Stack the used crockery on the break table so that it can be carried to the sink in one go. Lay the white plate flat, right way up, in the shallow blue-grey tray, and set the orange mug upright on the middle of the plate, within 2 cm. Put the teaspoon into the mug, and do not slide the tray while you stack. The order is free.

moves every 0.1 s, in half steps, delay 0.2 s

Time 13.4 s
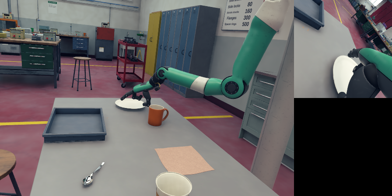C517 R497606558500596527404492527066t524524633i535666631m508555593

R494526499499500496500
R498516500498500491500
R498512500496500489500
R500510500496500489500
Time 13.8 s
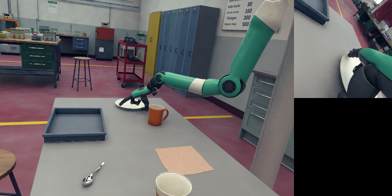C517 R496614557503597526404496527066t524524633i535666631m508555593

R502510502498496489500i502499502
R503510507498492491500i503497503
R502508511497490493500i504495505
R501506513499486496500i504493506
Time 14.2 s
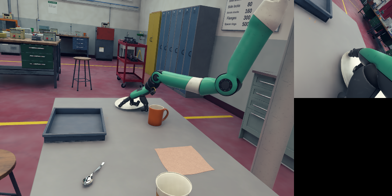C517 R496615558508597524403502525067t524524633i534669629m508555593

R503506513500484498500i503491507
R505506513499484496500i502494505
R505506513499484494500i501495503
R505508513499486496500i499496503
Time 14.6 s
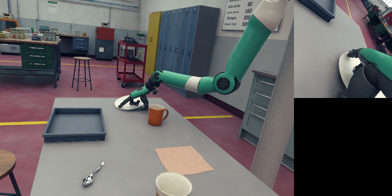C517 R496615561505597525401502515066t524524633i537666632m508555593

R503508513499486496500i498497502
R501506513501484494500i497498502
R503506515501484494500
R501506515499484496500
